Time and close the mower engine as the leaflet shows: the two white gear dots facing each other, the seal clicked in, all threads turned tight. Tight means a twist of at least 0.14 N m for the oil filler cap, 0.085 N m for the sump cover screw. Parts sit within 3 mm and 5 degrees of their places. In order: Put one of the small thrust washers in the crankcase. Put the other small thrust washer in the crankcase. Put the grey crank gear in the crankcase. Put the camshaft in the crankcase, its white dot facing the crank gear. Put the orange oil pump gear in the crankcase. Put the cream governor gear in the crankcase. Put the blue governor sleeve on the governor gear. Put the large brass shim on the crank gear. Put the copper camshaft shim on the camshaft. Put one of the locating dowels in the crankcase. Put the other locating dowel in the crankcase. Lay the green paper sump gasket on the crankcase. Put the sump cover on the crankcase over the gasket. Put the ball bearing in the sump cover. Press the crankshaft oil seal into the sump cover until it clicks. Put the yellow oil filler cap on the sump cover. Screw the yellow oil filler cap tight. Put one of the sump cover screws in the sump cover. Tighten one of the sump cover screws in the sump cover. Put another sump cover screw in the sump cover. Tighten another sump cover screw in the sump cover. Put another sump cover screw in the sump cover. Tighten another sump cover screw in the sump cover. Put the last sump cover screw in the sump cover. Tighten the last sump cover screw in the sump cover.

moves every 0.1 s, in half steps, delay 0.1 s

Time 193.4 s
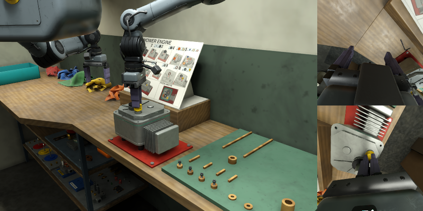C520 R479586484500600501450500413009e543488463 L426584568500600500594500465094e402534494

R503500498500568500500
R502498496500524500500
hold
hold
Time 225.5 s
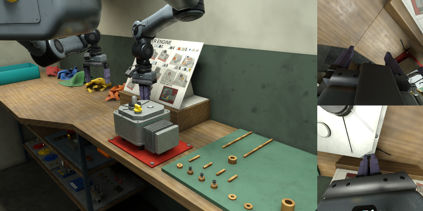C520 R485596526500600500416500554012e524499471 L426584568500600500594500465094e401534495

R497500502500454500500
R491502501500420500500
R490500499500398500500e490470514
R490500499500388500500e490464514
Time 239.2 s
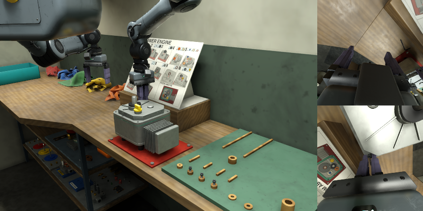C520 R482596526500600499415499447013e521491475 L426584568500600500594500465094e402534495

R504500502500554500500
R507500503500586500500
R508500502500604500500e509524489
R509500499500612500497
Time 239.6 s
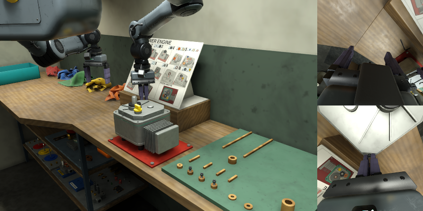C520 R483596526500600500400500502009e523496473 L426584568500600500594500465094e402534495

R509500499500608500504
R506500498500576500500
R502500499500534500500
R498500501500486500500
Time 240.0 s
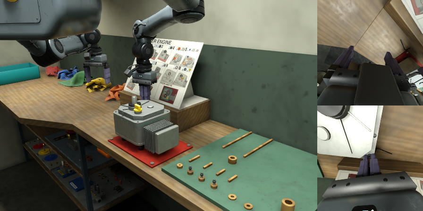C520 R485596526500600500416500555013e524500471 L426584568500600500594500465094e401533495

R497500502500446500500e496482508
R494500502500416500500
R491500501500396500500
R489500498500388500500e488468515
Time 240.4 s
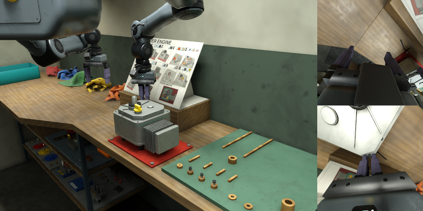C520 R483596526500600500400500500013e523496473 L426584568500600500594500465094e401533495

R491500497500392500494
R494500499500424500500
R497500499500466500500
R500500500500514500500
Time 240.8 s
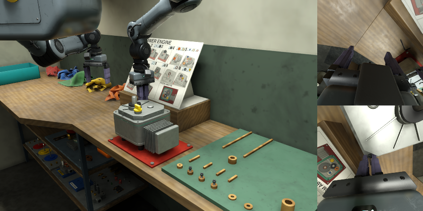C520 R482596526500600500415500447013e521491475 L426584568500600500594500465094e401534495

R506500501500554500500
R507500500498584501500
R510500501498604501500e511524488
R509500499500612500497e511524488
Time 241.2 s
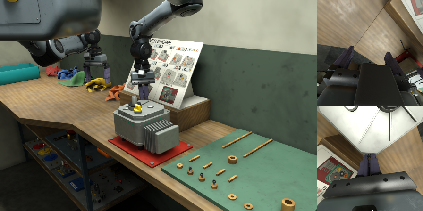C520 R483596526499600500400499502009e523496473 L426584568500600500594500465094e401534495

R508500497500608500503e511522488
R505500497500576500500
R503500498500534500500
R498500501498486501500
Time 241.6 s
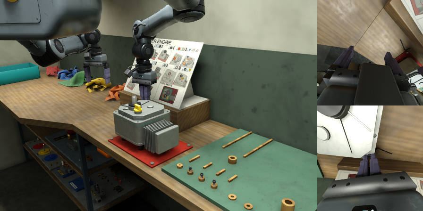C520 R485596526500600500416500555012e525499471 L426584568500600500594500465094e401533495

R497500502500446500500
R492498503500416500500
R490500499500396500500
R490500499500388500500e488468515
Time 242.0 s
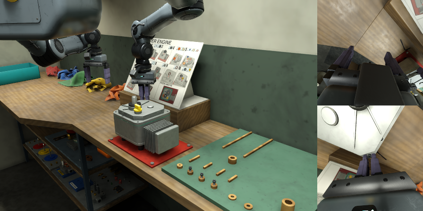C520 R483596526500600500400500500012e523496473 L426584568500600500594500465094e401534495

R492500498500392500495e487466516
R494498499500424500500
R496500498500466500500
R502500499500514500500
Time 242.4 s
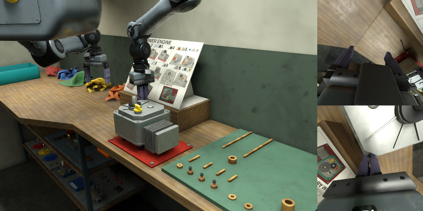C520 R482596526500600500415500447009e521491475 L426584568500600500594500465094e402534495

R506500501500554500500
R507500500500584500497
R508500502500604500497e509524489
R509500499498612501497
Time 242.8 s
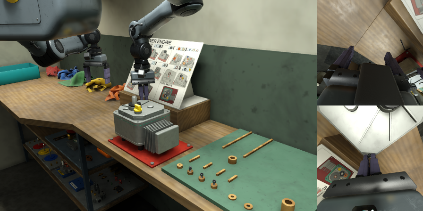C520 R483596526500600500400500501009e523496473 L426584568500600500594500465094e402534495

R508500497498608501504
R505500497500576500500
R503500498500540500500
R502500499500516500500
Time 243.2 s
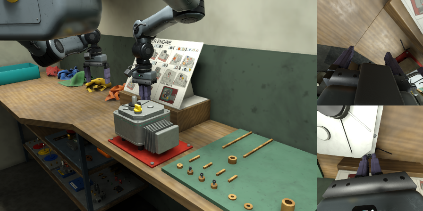C520 R485596526500600500417500556013e525500471 L426584568500600500594500465094e402534495

hold
hold
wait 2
R498500501500470500500
R495500503500440500500e492480510
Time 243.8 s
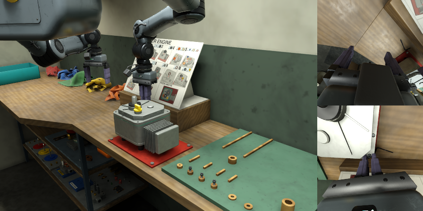C520 R485596526500600500413500550013e525500471 L426584568500600500594500465094e402534495

R492500503500414500500
R489500502500396500500
R490500499500388500500e489472512
R492500498500392500494e491470511
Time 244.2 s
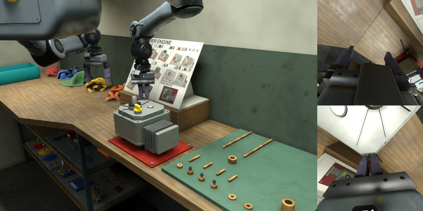C520 R483596526500600500402500479013e522494474 L426584568500600500594500465094e401534495

R494498499500424500500
R496498498500466500500
R502500499500514500500
R506500501500552500500
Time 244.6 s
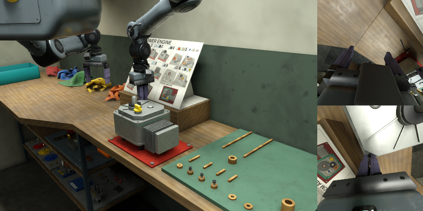C520 R482596526500600500412500452009e522492474 L426584568500600500594500465094e401534495

R508500502498584501500e506518494
R510500501498606501497
R509500499500612500497
R508500497500606500504
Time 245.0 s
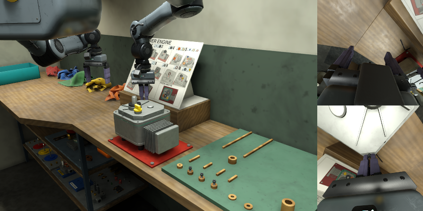C520 R484596526499600500403500523009e524498472 L426584568500600500594500465094e401534495

R505500497500576500500
R503500498500536500500
R500500500500486500500e499488506
R497500502500446500500
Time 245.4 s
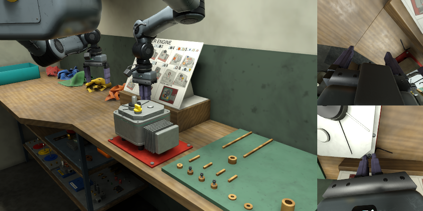C520 R485596526500600500413500550013e525499471 L426584568500600500594500465094e401534495

R491498504500416500500
R490500499500396500500
R490500499500388500500
R492500498500392500494e485468517
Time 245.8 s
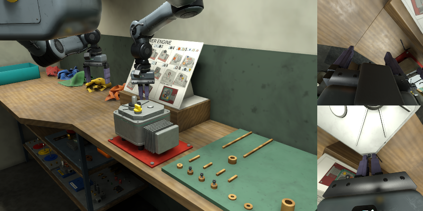C520 R483596526500600500402500479013e523495473 L426584568500600500594500465094e401534495

R494500499500424500500
R497500499500466500500
R502500499500512500500
R504500502500554500500
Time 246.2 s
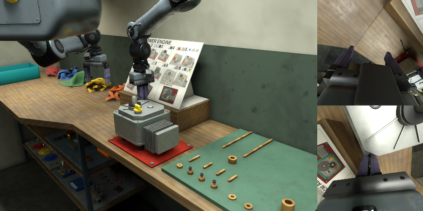C520 R482596526500600500413500451009e521492475 L426584568500600500594500465094e402534495

R507500503500586500500
R508500502500604500497
R509500499498612501497e511524488
R508500497498608501504e511520488
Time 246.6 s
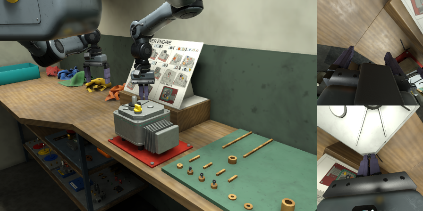C520 R484596526500600500403500523009e523497472 L426584568500600500594500465094e402534495

R505500497500574500500
R502500499500534500500
R498500501500488500500
R496500501500448500500
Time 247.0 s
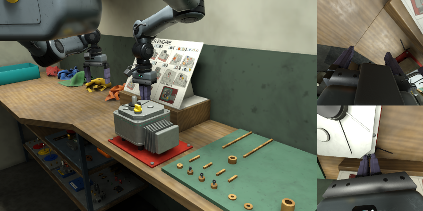C520 R484596526500600500413500550013e524499471 L426584568500600500594500465094e402534495

R494500502500414500500
R491500501500394500500e487472513
R490498499500388500500e487466516
R492500498500394500494e489470512
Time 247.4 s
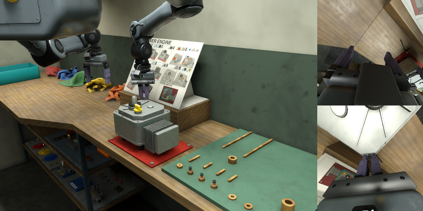C520 R483596526500600500402500478013e522494474 L426584568500600500594500465094e401534495

R495500496500426500500
R496498498500466500500
R501500502500512500500
R504500502500552500500
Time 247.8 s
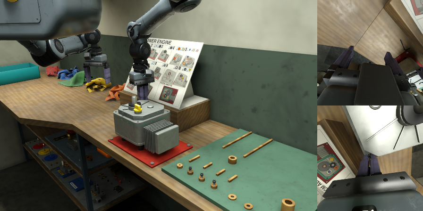C520 R482596526500600500412500452009e521492475 L426584568500600500594500465094e401534495

R507500503500586500500
R508500502500606500497
R509500499500612500497e511524488
R509500499500606500504e511520488
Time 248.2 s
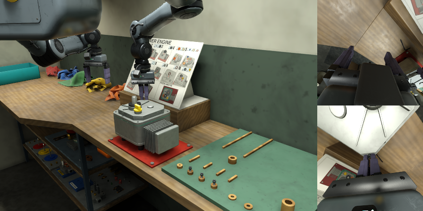C520 R484596526500600500403500523009e523498472 L426584568500600500594500465094e401534495

R506500498500574500500e509516489
R503500501501540502500
R502500499500516500500
R500500500
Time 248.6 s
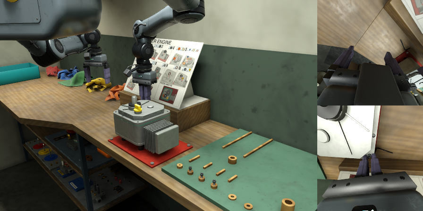C520 R485596526500600500418500558013e525500471 L426584568500600500594500465094e401534495

hold
hold
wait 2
R498500501500472500500
R497500502500440500500
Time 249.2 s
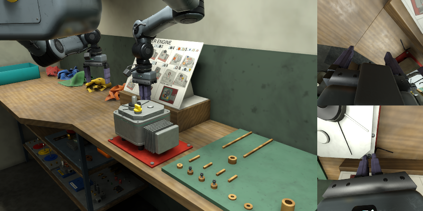C520 R485596526500600500417500555013e524500471 L426584568500600500594500465094e401534495

R494500502500414500500e492474513
R491500501498396501500
R490498499500388500500
R492500498500392500494
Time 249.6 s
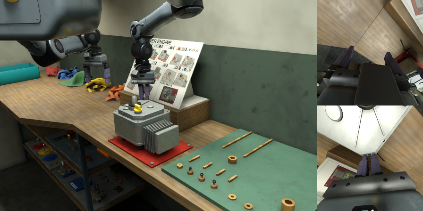C520 R483596526500600499401500489013e522494474 L426584568500600500594500465094e401534495

R493500497500424500500
R497500499500466500500
R502500499500514500500
R506500501500554500500e505508497
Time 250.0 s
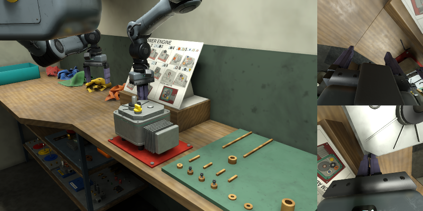C520 R482596526500600499415500448009e521493474 L426584568500600500594500465094e401534495

R508500502500584500500
R510500501500604500497
R509500499500612500497
R511500498500608500504e509522489
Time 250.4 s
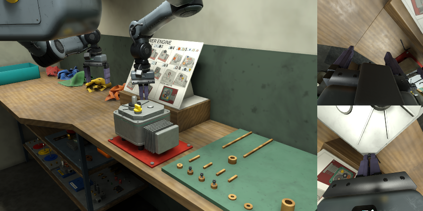C520 R484596526500600500401500512009e524498472 L426584568500600500594500465094e402534495

R506500498498576501500
R503500498500534500500
R500500500500486500500
R497500502500446500500
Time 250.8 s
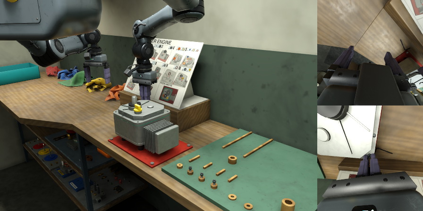C520 R485596526500600500415500553013e524499471 L426584568500600500594500465094e401534495

R492500503500416500500
R488500501500396500500
R490500499500388500500e488466515
R492500498500392500494
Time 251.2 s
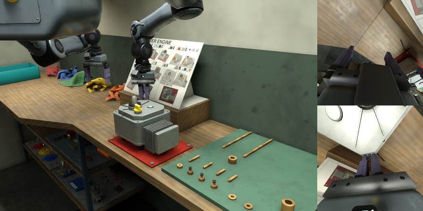C520 R483596526500600500401500489013e522494474 L426584568500600500594500465094e402534495

R494498499500426500500
R496500498500466500500
R502500499500512500500
R504500502500552500500
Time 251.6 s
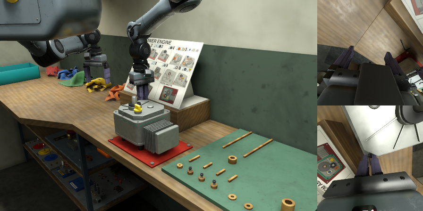C520 R482596526500600500415500448012e521492475 L426584568500600500594500465094e402534495

R507500503500586500500
R508500502500606500500e511524488
R510500501500612500497
R509500499500606500503
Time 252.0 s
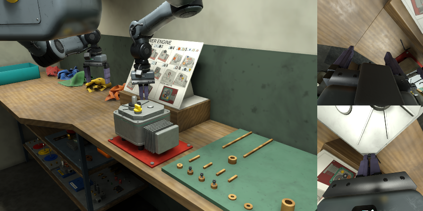C520 R484596526500600500401500513009e523498472 L426584568500600500594500465094e402534495

R506500498501574502500
R503500498501534502500
R500500500500488500500
R494500502500448500500e491482511
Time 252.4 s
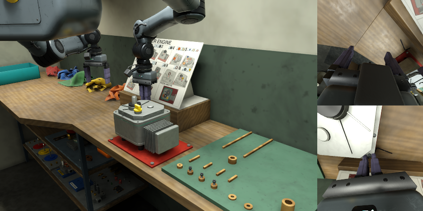C520 R485596526499600500415499553012e525500471 L426584568500600500594500465094e402534495

R492500503500414500500
R492500503500394500500
R490500499500388500500
R491500497500394500495e487468516
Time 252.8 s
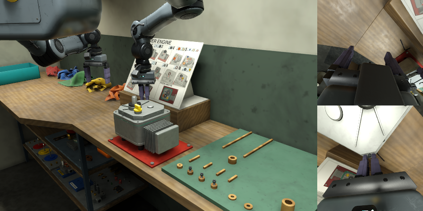C520 R483596526500600500401500489012e522495473 L426584568500600500594500465094e401534495

R494500499500424500500e491474511
R497498499500466500500
R502500499500514500500
R506500501500554500496
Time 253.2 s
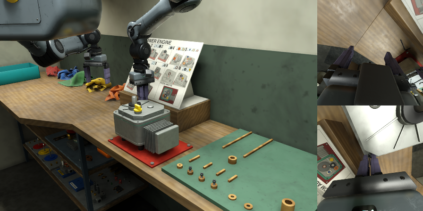C520 R482596526500600500414500448009e522492475 L426584568500600500594500465094e402534495

R508500502500584500500
R510500501500604500500
R511500498498612501500e509524489
R509500496498606501510e509520489
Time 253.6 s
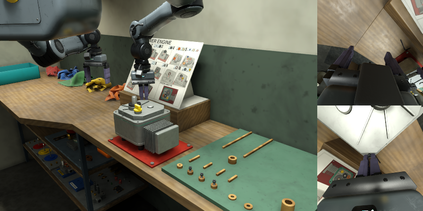C520 R484596526500600500401500513009e524498472 L426584568500600500594500465094e401534495

R505500497500576500504
R503498498500540500500
R502498499500516500500
R500500500
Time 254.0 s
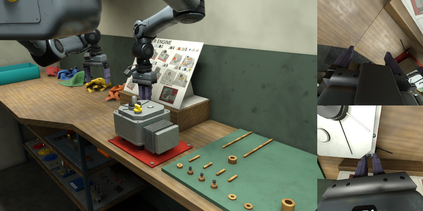C520 R485596526499600500418499557019e525500471 L426584568500600500594500465094e401533495

hold
hold
hold
hold
R498500501500470500500
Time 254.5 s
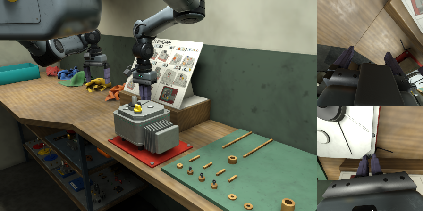C520 R485596526499600500418499558013e525500471 L426584568500600500594500465094e401533495

R495500503500438500500
R492500503500414500500
R491500501500396500500e488470515
R490500499500388500500e487466516
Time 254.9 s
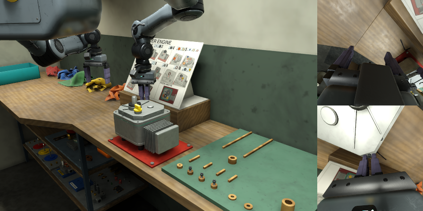C520 R483596526500600500400500500013e523496473 L426584568500600500594500465094e401534495

R493498500500394500494e489472512
R496500498500426500500
R497500499500464500500
R500500500499512498500
